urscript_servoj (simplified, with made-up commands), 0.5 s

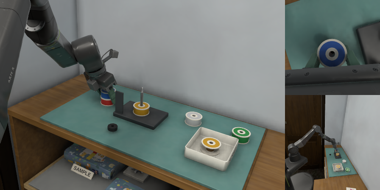R joints 30 61 65 -24 37 -126, 617 -449 810, 17 -38 -91, -92 -40 0, 52. Torso joints 407. Base. Camera -321 -124 1311, 80 -40 -44, -42 -91 5
servoj([0.5172, 1.0562, 1.1334, -0.4270, 0.6442, -2.1904])
rq_move(134)
set_torso([0.407])
set_base([0.000, 0.000, 0.0000])

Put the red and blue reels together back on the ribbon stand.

servoj([0.5699, 0.9308, 1.1684, -0.3895, 0.7237, -2.2516])
rq_move(139)
